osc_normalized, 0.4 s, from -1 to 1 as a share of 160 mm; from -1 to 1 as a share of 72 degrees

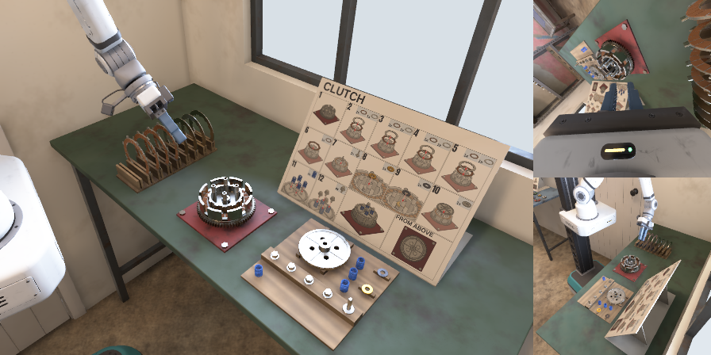R 483 118 161, 29 -64 -72, 27 77 -58, 18. Camera 188 -643 672, 45 64 -62, 82 -57 1

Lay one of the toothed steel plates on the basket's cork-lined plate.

[0.109, 0.335, 0.055, 0.212, -0.096, -0.368, 0.66]
